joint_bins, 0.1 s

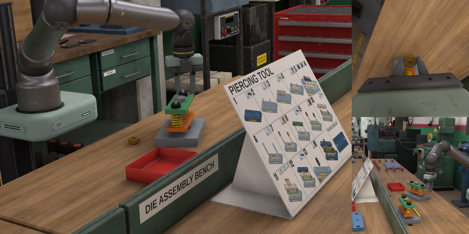R joints -146 -58 -101 98 -59 76 -73, 550 130 93, 0 0 -100, 76 65 0, 33. Torso joints 520. Base. Camera 1499 -1366 552, -53 80 -29, 84 54 -5

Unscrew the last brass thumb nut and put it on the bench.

123 129 120 131 128 120 161 47 128 128 128 128
